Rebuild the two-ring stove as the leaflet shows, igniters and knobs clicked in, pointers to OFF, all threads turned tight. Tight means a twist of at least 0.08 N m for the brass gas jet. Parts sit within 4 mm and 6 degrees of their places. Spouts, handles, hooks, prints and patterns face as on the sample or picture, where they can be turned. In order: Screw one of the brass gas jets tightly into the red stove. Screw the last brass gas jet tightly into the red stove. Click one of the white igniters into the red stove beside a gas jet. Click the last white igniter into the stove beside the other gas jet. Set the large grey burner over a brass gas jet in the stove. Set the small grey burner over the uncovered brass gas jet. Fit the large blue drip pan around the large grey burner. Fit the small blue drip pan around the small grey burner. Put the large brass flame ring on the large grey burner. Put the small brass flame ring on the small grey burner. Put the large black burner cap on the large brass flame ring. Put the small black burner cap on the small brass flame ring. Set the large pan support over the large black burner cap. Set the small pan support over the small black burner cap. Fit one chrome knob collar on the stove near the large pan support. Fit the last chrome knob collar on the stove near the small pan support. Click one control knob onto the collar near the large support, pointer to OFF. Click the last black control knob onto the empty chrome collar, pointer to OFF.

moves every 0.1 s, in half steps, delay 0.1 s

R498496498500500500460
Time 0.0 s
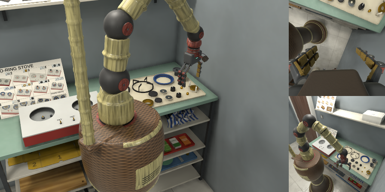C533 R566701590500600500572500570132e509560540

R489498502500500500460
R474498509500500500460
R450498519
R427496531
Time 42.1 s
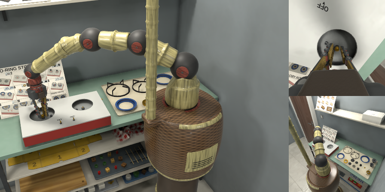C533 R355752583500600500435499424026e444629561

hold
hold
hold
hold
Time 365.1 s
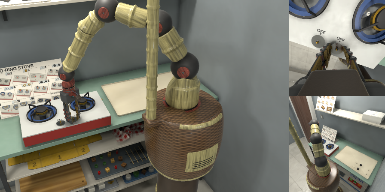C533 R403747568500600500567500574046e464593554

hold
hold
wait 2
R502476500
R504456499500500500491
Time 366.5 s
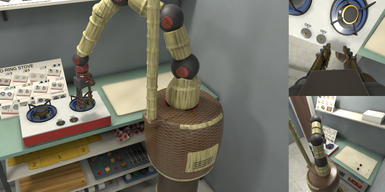C533 R421731578499600499567501575047e481576559

R603506557
R606506559
R606506559
R604506559
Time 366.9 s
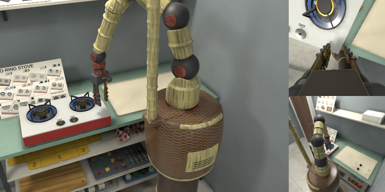C533 R444732591499600499567501575047e491573566

R604506559
R604506559
R604506559
R604506559
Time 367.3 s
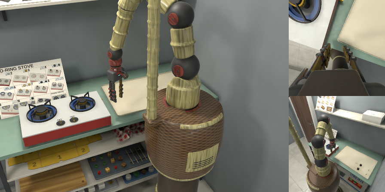C533 R465734603499600499567501575047e501571574

R604506559
R606508559
R606508559
R604506561
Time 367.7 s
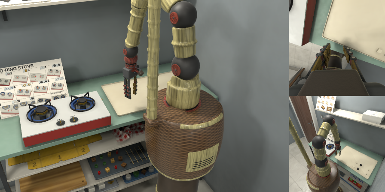C533 R486736615499600499567501575047e511571583

R604506559
R604506559
R604508559502500500500
R604508561
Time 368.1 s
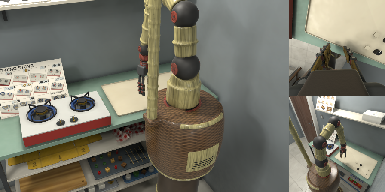C533 R504738625499600499567501575047e523572591

R604506561
R604506561
R604506563
R604508561
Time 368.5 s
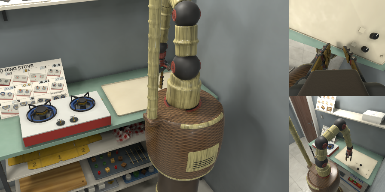C533 R527740639499600499567501575047e536574599

R602510561
R602514559
R595522557
R586530550
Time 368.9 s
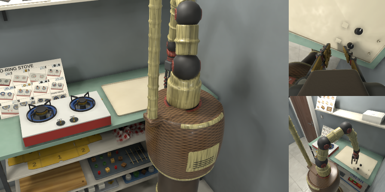C533 R547742651499600500567501575047e548579606

R563536538
R541536523
R518526509
R505514503
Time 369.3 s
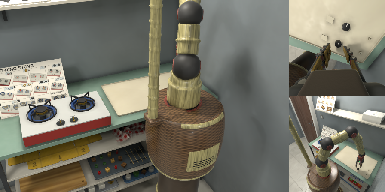C533 R561748658499600499567501575047e557586613

R500504500
hold
hold
hold
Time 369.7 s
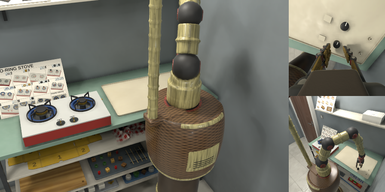C533 R562752659500600500567500575047e557588614

hold
R495496497
hold
hold
hold
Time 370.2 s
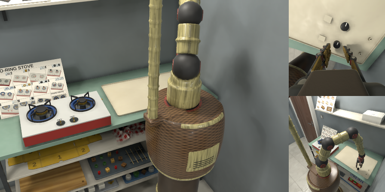C533 R562752659500600500567500575047e557588614

hold
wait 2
R497512496
R497528496
R499544494
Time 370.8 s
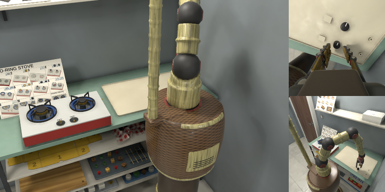C533 R562752660500600500567500575047e557589615

R500544498
R499538496
R499528496
R499516496
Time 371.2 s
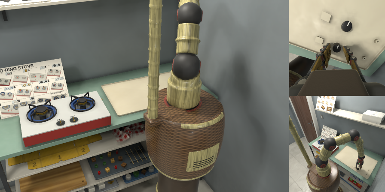C533 R562762660500600500567500575047e557596619

R499508496
R500500498
hold
Re498502521
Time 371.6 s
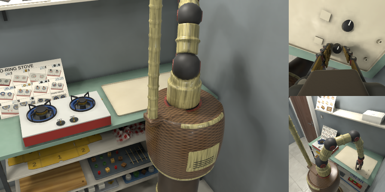C533 R562764659500600500567500575047e557598620

R500498498500500500477
R500498498
hold
hold
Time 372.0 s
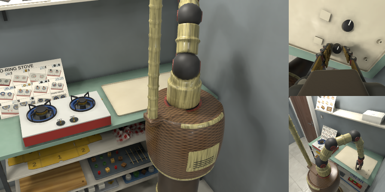C533 R562765659500600500567500575047e557598621

hold
hold
hold
hold
hold
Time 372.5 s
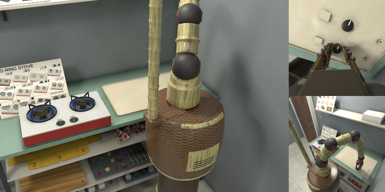C533 R562764659500600500567500575039e557598621

hold
hold
hold
hold
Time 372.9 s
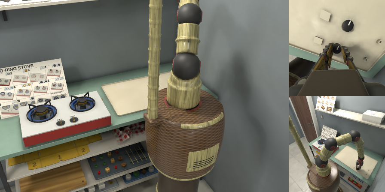C533 R562764659500600500567500575032e557598621

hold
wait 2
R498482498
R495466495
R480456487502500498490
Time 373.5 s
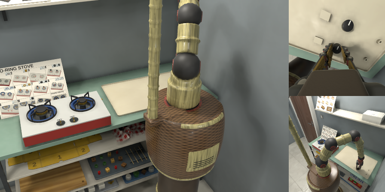C533 R562764659500600500567500575032e557597621

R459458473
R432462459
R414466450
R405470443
